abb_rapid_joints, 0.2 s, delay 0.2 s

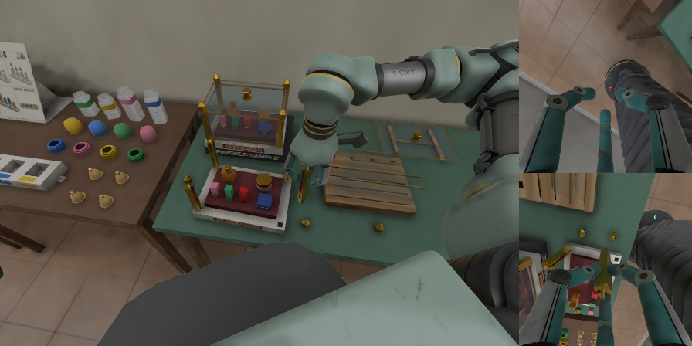R joints 95 56 -93 134 -123 110 92, 357 -243 208, 0 -3 -100, -66 75 -3, 14, tips 0 -16 145, 11 5 145, -15 8 146. L joints 121 78 -106 138 -114 117 -27, 299 344 272, 0 0 -100, 67 -74 0, 34, tips 0 25 146, 21 -13 147, -22 -13 147. Torso joints 406. Base. Camera 93 -26 634, 58 -21 -79, -34 -94 0
T_ROB_R: MoveAbsJ [95.3,55.8,-93.3,134.4,-123.3,110.0,91.7], vmax, fine, tool0;
T_ROB_R: g_MoveTo 14.3;
T_ROB_R: Set_thumb [0.0,-16.3,145.5];
T_ROB_R: Set_index [11.2,4.7,145.2];
T_ROB_R: Set_middle [-15.1,7.9,146.0];
T_ROB_L: MoveAbsJ [121.0,78.3,-105.7,138.2,-114.2,116.8,-27.1], vmax, fine, tool0;
T_ROB_L: g_MoveTo 34.2;
T_ROB_L: Set_thumb [0.0,25.2,146.3];
T_ROB_L: Set_index [21.5,-12.6,146.8];
T_ROB_L: Set_middle [-21.8,-12.9,146.7];
Set_torso [405.7];
Set_base [0.0,0.0,0.0];

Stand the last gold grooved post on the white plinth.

T_ROB_R: MoveAbsJ [84.7,45.4,-89.5,137.4,-132.0,112.3,131.6], vmax, fine, tool0;
T_ROB_R: g_MoveTo 0.0;
T_ROB_R: Set_thumb [0.0,-4.8,139.8];
T_ROB_R: Set_index [0.1,1.4,139.8];
T_ROB_R: Set_middle [-1.2,-4.4,137.0];
T_ROB_L: MoveAbsJ [121.0,78.3,-105.7,138.2,-114.1,116.8,-27.1], vmax, fine, tool0;
T_ROB_L: Set_thumb [0.0,25.3,146.2];
T_ROB_L: Set_index [21.4,-12.6,146.9];
T_ROB_L: Set_middle [-21.7,-12.9,146.7];
Set_base [0.1,0.1,0.0];
